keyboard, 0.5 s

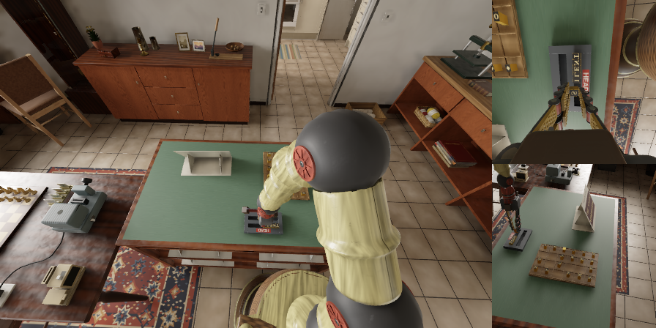R 81 858 304, 1 99 12, -1 12 -99, 19. Base. Camera 940, 0 80 59, 100 0 0

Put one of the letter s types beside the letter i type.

> a1 f7 s2 e1 x5
